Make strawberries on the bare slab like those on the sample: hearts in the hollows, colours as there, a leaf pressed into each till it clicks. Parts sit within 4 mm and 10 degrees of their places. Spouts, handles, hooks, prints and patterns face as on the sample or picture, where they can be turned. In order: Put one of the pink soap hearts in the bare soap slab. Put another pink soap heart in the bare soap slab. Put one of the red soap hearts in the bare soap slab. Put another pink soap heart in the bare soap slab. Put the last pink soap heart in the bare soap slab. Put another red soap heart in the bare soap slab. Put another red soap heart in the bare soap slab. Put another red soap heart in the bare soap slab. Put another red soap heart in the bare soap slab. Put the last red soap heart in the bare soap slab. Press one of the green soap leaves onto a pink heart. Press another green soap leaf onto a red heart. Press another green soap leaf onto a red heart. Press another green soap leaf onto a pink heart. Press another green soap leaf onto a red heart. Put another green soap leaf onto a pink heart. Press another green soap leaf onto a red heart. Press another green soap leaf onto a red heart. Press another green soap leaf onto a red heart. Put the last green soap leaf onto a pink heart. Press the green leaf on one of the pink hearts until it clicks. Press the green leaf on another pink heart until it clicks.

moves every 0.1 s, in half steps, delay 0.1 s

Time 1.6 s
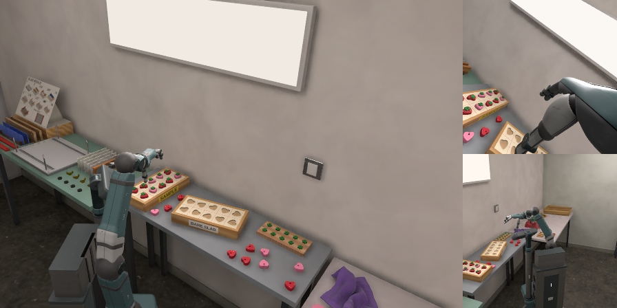C527 R435681561511588547530452583096t515488623i521606624m504606625e414730476

hold
R500498500
R500494500e500494500
R500486500e499486498
R500480500e499478498
R500474500e499474498
R500468500e499466498
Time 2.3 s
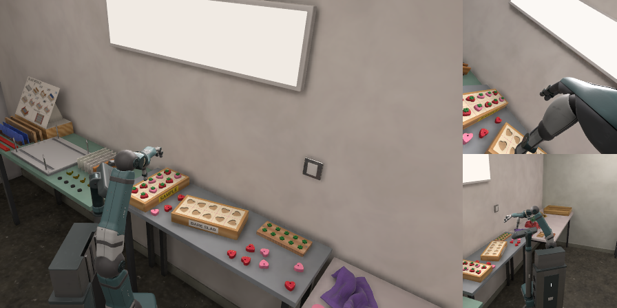C527 R435678561511588547530452583096t515488623i521606624m504606625e414727476

R500460500e499460498
R500454500e501456502
R500450500e503454510
R500448500e504456513
R500452500e503456510
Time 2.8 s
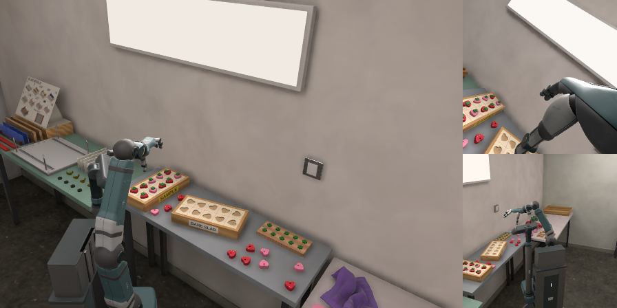C527 R435667561511588547530452583096t515488623i521606624m504606625e414717477

R500456500e500458500
R500456500e500458500
R500456500e500458500
R500458500e500458500
R500460500e498460496
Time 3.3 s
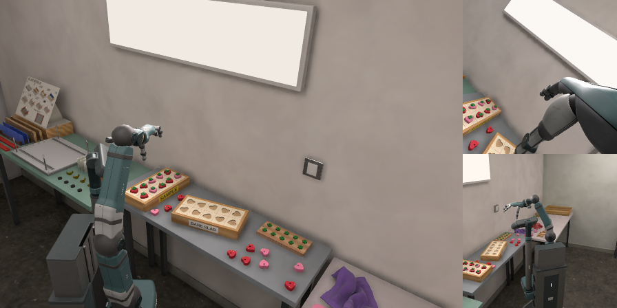C527 R435656561511588547530452583096t515488623i521606624m504606625e414705479

R500458500e499458498
R500456500e500456500
R500458500e499458498
R500456500e501458502
R499456498e500458500
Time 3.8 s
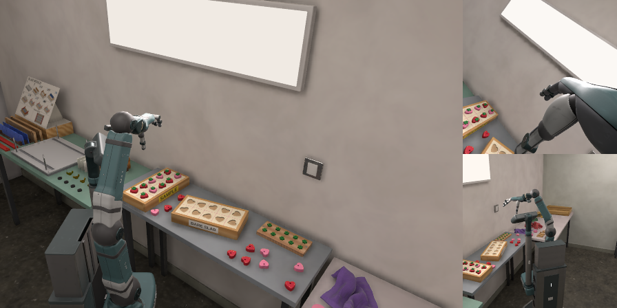C527 R435644561511588547530452583096t515488623i521606624m504606625e414694478

R500460500e498458496
R500460500e497460495
R500456500e500458500
R500456500e500458500
R500456500e501458502
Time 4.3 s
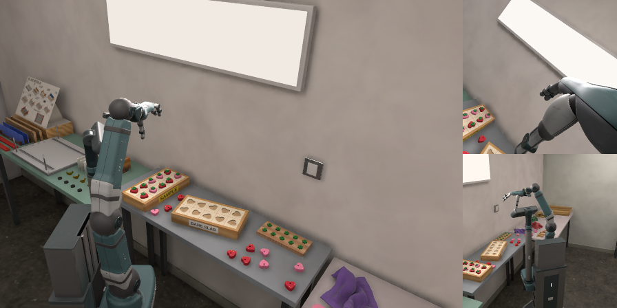C527 R435632561511588547530452583096t515488623i521606624m504606625e414682478

R500456500e501458502
R500458500e499458498
R500458500e500458500
R499458498e500458500
R500460500e499460498
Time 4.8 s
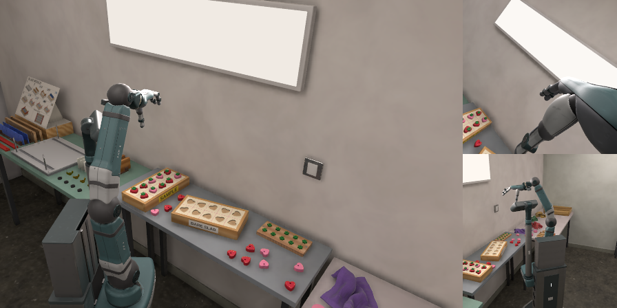C527 R435621561511588547530452583096t515488623i521606624m504606625e414671479

R500460500e498460496
R500458500e499458498
R500456500e500458500
R500456500e500458500
R500458500e499458498
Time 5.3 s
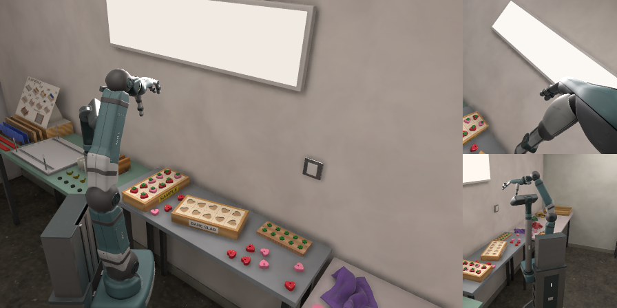C527 R435609561511588547530452583096t515488623i521606624m504606625e414660478

R500456500e500458500
R500458500e499458498
R500458500e499458498
R500456500e500458500
R500456500e500458500
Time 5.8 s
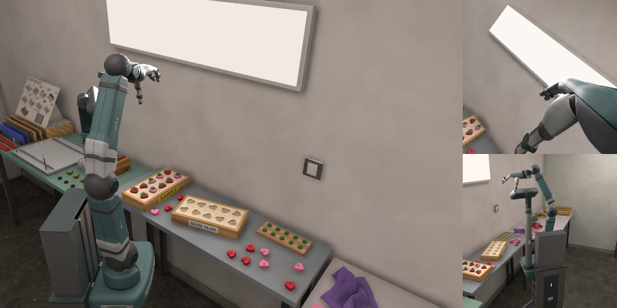C527 R435598561511588547530452583096t515488623i521606624m504606625e414648478

R500458500e499458498
R501458497e499458498
R501460497e498458496
R500464500e497460490
R500470500e494462483
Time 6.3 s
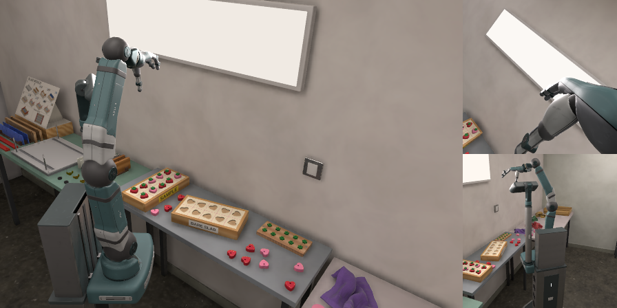C527 R435588561511588547530452583096t515488623i521606624m504606625e414637478

R500476500e496470487
R500484500e498482496
R500490500e501492502
hold
hold
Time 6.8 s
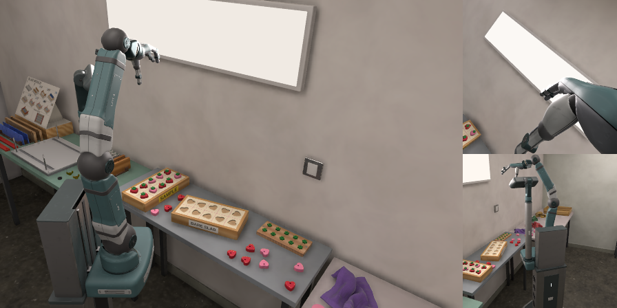C527 R435581561511588547530452583096t515488623i521606624m504606625e413630476

hold
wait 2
Ri498500500m500487500
Ri496500500m500461491
Ri495500500m501443468
Rm502452453
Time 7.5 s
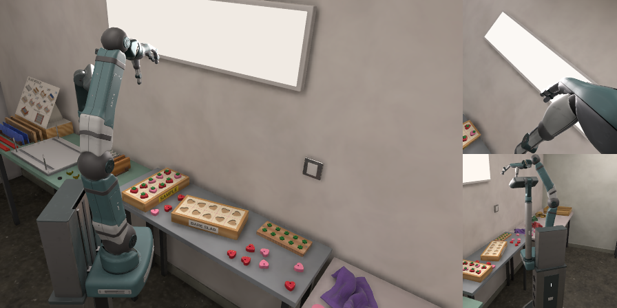C527 R435581561511588547530452583096t515488623i519606624m504591625e413630476

Rm502475459
hold
Ri499502499m501499492
hold
R511504499497504499500t500509501i499490501m500500499
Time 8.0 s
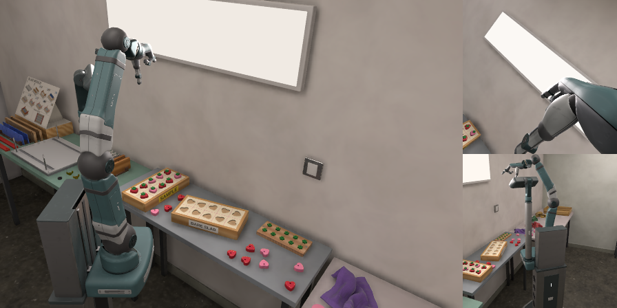C527 R435581561511588547530452583071t515488623i516604624m506544575e413630476

R538514500490512498500t500512502i500487501
R567530501483520497500t500515501
R594546502479526497500t500512500i500490499
R610558498476528496500t500510500i500490500
R616568491476528496500t500511500i500490500
